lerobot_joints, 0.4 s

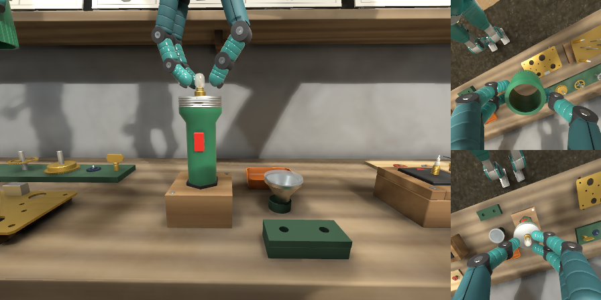R joints 133 41 -77 96 110 -91 11, 445 27 184, 0 2 -100, 29 96 1, 18, tips 0 -18 146, 12 17 147, -12 17 147. L joints 152 89 -97 118 -58 95 118, 402 239 248, 0 0 -100, 52 85 0, 51, tips 0 34 145, 12 -33 147, -12 -33 147. Torso joints 380. Base. Head 0 14. Camera 188 0 154, 97 0 -24, 0 -100 0
{"right_j1.pos": 132.9, "right_j2.pos": 41.0, "right_j3.pos": -77.2, "right_j4.pos": 95.7, "right_j5.pos": 110.3, "right_j6.pos": -91.2, "right_j7.pos": 11.2, "right_grip.pos": 14, "right_thumb_x.pos": 0.0, "right_thumb_y.pos": -18.1, "right_thumb_z.pos": 145.7, "right_index_x.pos": 11.5, "right_index_y.pos": 16.9, "right_index_z.pos": 146.7, "right_middle_x.pos": -11.5, "right_middle_y.pos": 16.9, "right_middle_z.pos": 146.5, "left_j1.pos": 152.0, "left_j2.pos": 88.5, "left_j3.pos": -97.0, "left_j4.pos": 118.3, "left_j5.pos": -57.9, "left_j6.pos": 95.1, "left_j7.pos": 117.9, "left_grip.pos": 40, "left_thumb_x.pos": 0.0, "left_thumb_y.pos": 34.4, "left_thumb_z.pos": 145.5, "left_index_x.pos": 11.5, "left_index_y.pos": -33.5, "left_index_z.pos": 146.5, "left_middle_x.pos": -11.5, "left_middle_y.pos": -33.2, "left_middle_z.pos": 146.7, "t1.pos": 379.9, "forward.pos": 0.0, "left.pos": 0.0, "turn_left.pos": 0.0, "pan.pos": -0.1, "tilt.pos": 14.0}

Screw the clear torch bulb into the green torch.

{"right_j1.pos": 129.6, "right_j2.pos": 39.8, "right_j3.pos": -72.8, "right_j4.pos": 94.5, "right_j5.pos": 107.6, "right_j6.pos": -94.9, "right_j7.pos": -41.9, "right_grip.pos": 14, "right_thumb_x.pos": 0.0, "right_thumb_y.pos": -18.5, "right_thumb_z.pos": 145.3, "right_index_x.pos": 11.5, "right_index_y.pos": 17.5, "right_index_z.pos": 146.6, "right_middle_x.pos": -11.5, "right_middle_y.pos": 17.6, "right_middle_z.pos": 146.6, "left_j1.pos": 152.0, "left_j2.pos": 88.6, "left_j3.pos": -97.0, "left_j4.pos": 118.3, "left_j5.pos": -57.9, "left_j6.pos": 95.0, "left_j7.pos": 117.9, "left_grip.pos": 28, "left_thumb_x.pos": 0.0, "left_thumb_y.pos": 12.1, "left_thumb_z.pos": 140.1, "left_index_x.pos": 11.5, "left_index_y.pos": -15.4, "left_index_z.pos": 142.5, "left_middle_x.pos": -11.5, "left_middle_y.pos": -16.0, "left_middle_z.pos": 143.2, "t1.pos": 380.1, "forward.pos": -0.2, "left.pos": 0.1, "turn_left.pos": 0.0, "pan.pos": -0.1, "tilt.pos": 13.9}
